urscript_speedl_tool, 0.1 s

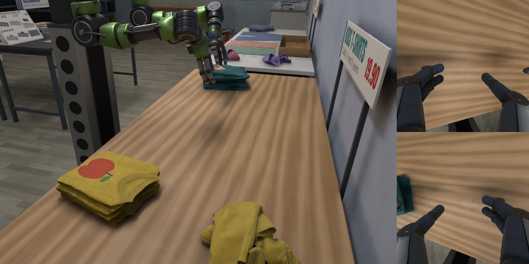R 47 302 1082, 34 91 24, -10 28 -95, 70, tips 0 -44 146, 12 43 147, -12 43 147. L 96 301 1288, 19 91 -36, -35 -28 -89, 70, tips 0 44 146, 12 -42 146, -12 -44 146. Base. Camera 504, 0 45 89, 100 0 0

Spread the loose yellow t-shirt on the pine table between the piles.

speedl(in_tool([0.003, -0.013, 0.005, 0.00, 0.00, 0.00]), a=5) # right
rq_move(112) # right
set_thumb([0.000, 0.000, 0.000]) # right
set_index([0.000, 0.000, 0.000]) # right
set_middle([0.000, 0.000, 0.000]) # right
speedl(in_tool([0.001, -0.014, -0.001, 0.00, 0.00, 0.00]), a=5) # left
rq_move(113) # left
set_thumb([0.000, 0.000, 0.000]) # left
set_index([0.000, 0.000, 0.000]) # left
set_middle([0.000, 0.000, 0.000]) # left
set_base([0.000, -0.026, 0.00])
